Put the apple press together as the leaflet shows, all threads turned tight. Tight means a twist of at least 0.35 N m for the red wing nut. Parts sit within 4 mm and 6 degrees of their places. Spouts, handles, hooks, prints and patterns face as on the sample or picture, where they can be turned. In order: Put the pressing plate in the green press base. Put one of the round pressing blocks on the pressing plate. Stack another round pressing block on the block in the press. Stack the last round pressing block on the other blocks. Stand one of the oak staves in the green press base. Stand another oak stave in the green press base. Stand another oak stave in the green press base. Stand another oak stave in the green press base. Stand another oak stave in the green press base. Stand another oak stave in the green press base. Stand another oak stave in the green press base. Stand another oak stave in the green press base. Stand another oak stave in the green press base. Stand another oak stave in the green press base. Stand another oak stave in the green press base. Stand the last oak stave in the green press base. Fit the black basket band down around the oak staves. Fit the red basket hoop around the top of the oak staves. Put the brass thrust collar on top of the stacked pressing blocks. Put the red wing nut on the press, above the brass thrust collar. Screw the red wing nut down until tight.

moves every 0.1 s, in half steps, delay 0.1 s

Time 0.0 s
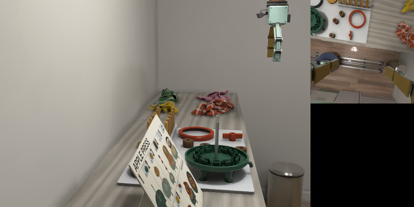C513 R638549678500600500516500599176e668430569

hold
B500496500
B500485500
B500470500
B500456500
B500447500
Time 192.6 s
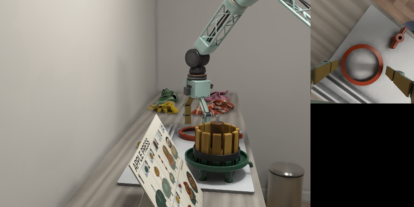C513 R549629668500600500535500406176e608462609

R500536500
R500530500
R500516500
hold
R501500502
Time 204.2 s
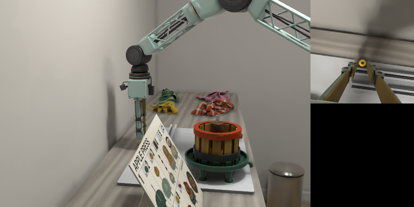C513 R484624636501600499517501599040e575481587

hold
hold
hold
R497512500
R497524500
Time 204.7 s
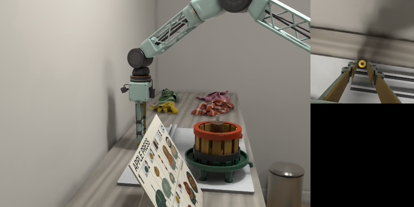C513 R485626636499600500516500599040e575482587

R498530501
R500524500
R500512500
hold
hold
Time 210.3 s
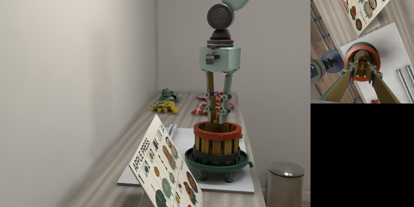C513 R555585562500600500426500567032e634416539

hold
R500504500500500500515
hold
hold
R500500500
hold
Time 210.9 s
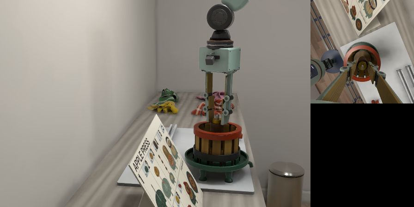C513 R555585562500600500426500567047e634416539

hold
R500482500
R501464502
R505444509
R508442522500502500503
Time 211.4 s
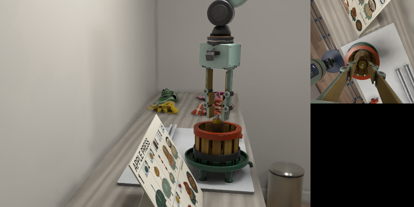C513 R555580562500600500426500567047e636415538

R517458551500508500500
R528480579499516498500
R538504599499524498500
R540518605502528499500
R541530607503530497500
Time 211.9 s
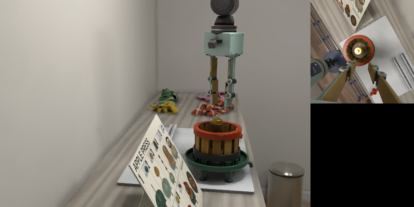C513 R561574580499600498435501576050e644413543

R538536607503530497500
R539542604503532497500
R540544602504532499500
R537548602504532499500
R539552601504532499500
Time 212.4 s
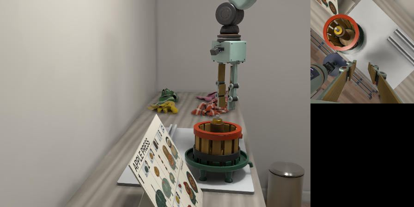C513 R571584606499600498458502591050e642416557

R538554599504532499500
R536556598506532498500
R535560596506530498500
R536564595506530498500
R535568591504530499500
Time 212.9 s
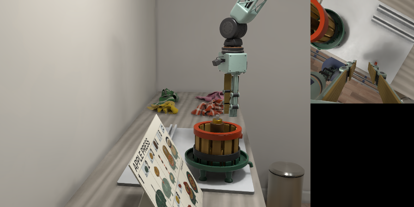C513 R581598631500600498484502599050e638424576

R531570586504530499500
R527576574504524499500
R522576560506514500500
R514564535506506500500
R506546516
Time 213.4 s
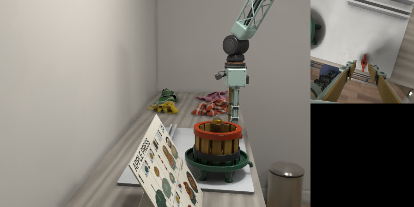C513 R588616650499600498504502600050e634435596

R500524503
hold
hold
R500500500
R500504500
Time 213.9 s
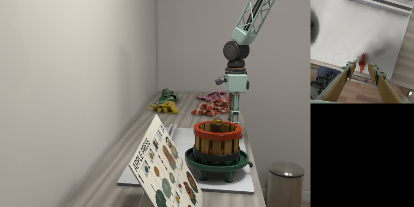C513 R588620650499600500504500600050e632438599

R502512499500502500500
R502522499
R500532500
R500538500
R500534500
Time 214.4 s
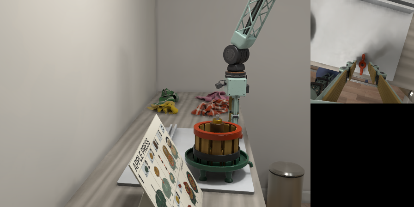C513 R588625650500600500505500600050e630441601

R500524500
R500510500
hold
hold
hold
R498500501500500500472
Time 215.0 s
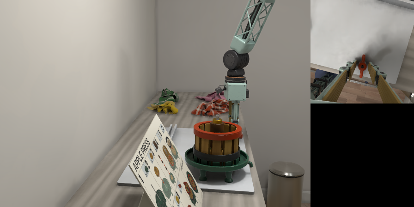C513 R588629650500600500505500600050e628444603

hold
R500500500
hold
hold
hold
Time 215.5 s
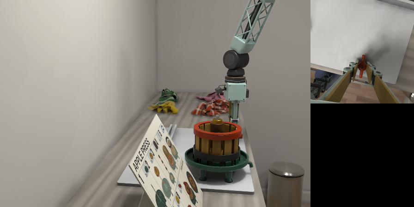C513 R588629650500600500505500600031e628444604

hold
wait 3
R500484500
R499466498500498500500
R494440484500494500500
R488426468500486500500
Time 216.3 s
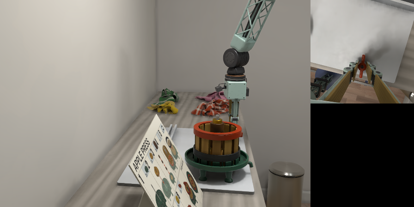C513 R588626650499600500504500600030e629442602

R484424453499476498500
R481432447499466498500
R477444446499462498500
R479448444499462498500
R479452444497462500500
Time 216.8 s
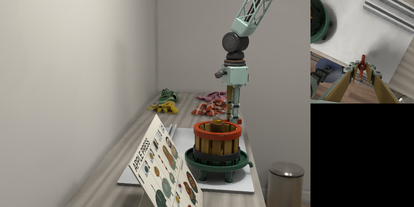C513 R584609639500600501482499598030e634430587

R479454444497462500500
R479454444497462500500
R478456443497462500500
R478456440497462500500
R478458440497462500500
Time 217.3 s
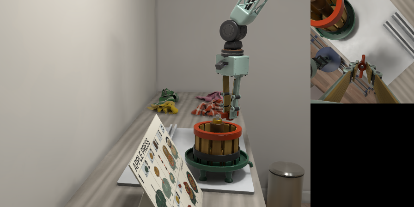C513 R578597625500600501450499586030e637423573

R478460440497460500500
R478462440497460500500
R476462439497462500500
R478462437497462500500
R476464439497462500500
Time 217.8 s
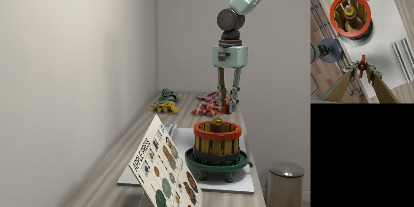C513 R573586609500600501423499564030e640418560

R477464436496462501500
R475466437496462501500
R475466437497462500500
R474470436497462500500
R475472434497462500500
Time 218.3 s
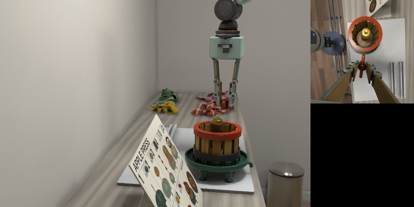C513 R567577593500600501406500534030e644414550

R475472434497462500500
R474472433496462501500
R472476427497462500500
R471480422497464500500
R470494425498474501500
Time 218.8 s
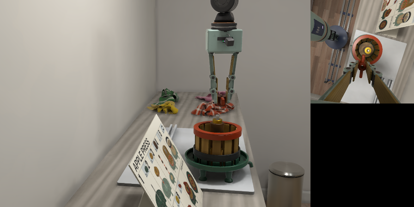C513 R560570576501600501400501501030e645412541

R474510436496484501500
R486524459496492501500
R493530482
R500522497
hold
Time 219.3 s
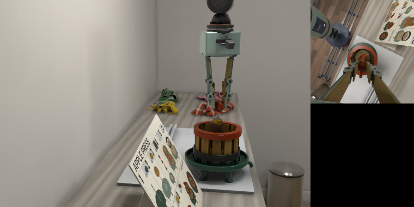C513 R555573562501600501401501486030e642413536

hold
hold
R497508500
R498512501
R498512501
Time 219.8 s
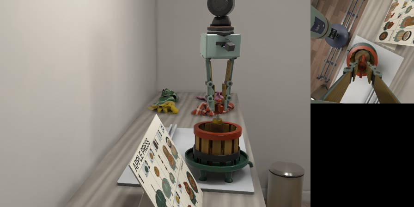C513 R555574562500600500401500487030e641413537

R500506500
R499506498
R500508500
hold
hold
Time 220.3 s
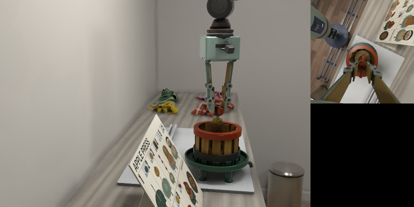C513 R555576563500600500401500487030e640413537

R500508500500524500500
R500506500500550500500
R500506500500570500500
R500506500500580500500
R500506500500586500500
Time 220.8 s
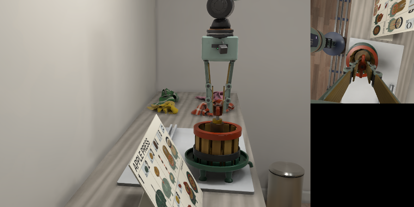C513 R555576563500600500403500523030e640413537

R500506500500588500500
R500506500500586500500
R500506500500586500500
R500506500500588500500
R500506500500588500500
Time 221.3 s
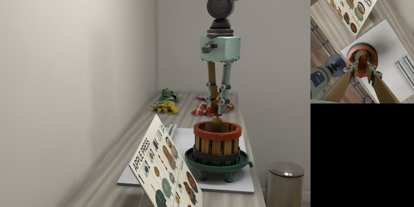C513 R555576563500600500446500584030e640413537

R500506500500588500500
R500506500500586500500
R500506500500586500500
R500506500500586500500
R500506500500588500500
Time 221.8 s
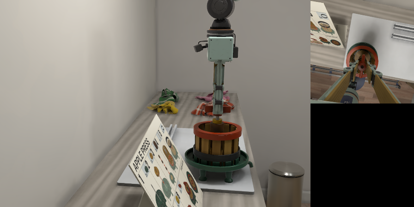C513 R555576563500600500519500598030e640413537

R500506500500588500500
R502506499500578500500
R502506499500564500500
R502506499500542500500
R500506500500520500500
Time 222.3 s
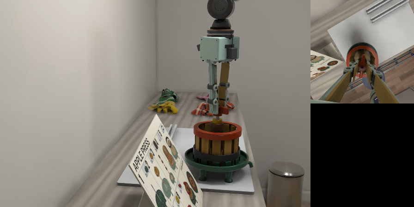C513 R555576563500600500576500565030e640413537

hold
hold
R500502497
R500500497500500500540
R502500499500500500540
R500500500500500500540
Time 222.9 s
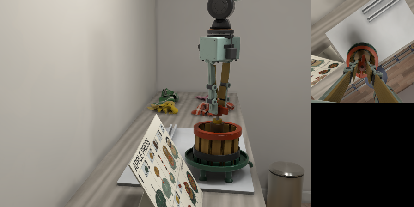C513 R555576563500600500579500562035e640413537

R500500500500500500540
R500500500500500500540
R500500500500500500535
hold
R500500500
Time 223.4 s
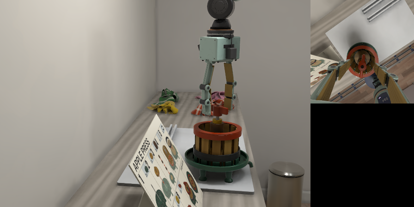C513 R555576563500600500579500562104e640413537

R504500502
R520502514
R533502530
R521502537
R497500539
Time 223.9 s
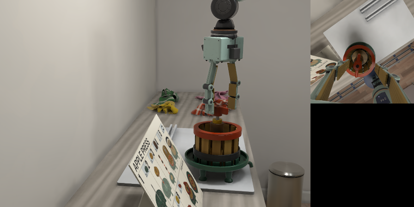C513 R559577567499600500579501562104e642413538

R486502546500498497500
R496500556502496499500
R518500555502496499500
R539502546503496500500
R553500525503496500500
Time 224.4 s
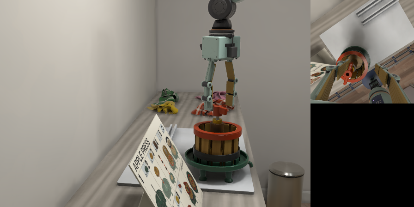C513 R560577579500600499577500563104e641414544

R559500502
R554500480503498500500
R545502467502496499500
R533500456
R520500449500496497500
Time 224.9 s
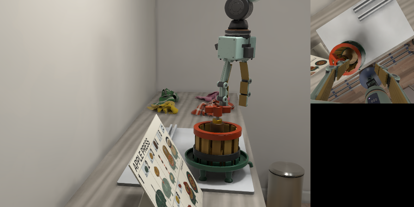C513 R573577576499600500575501566104e650410542

R500500442500496497500
R482502442
R459502458497496497500
R443502480496496498500
R439502502497496500500
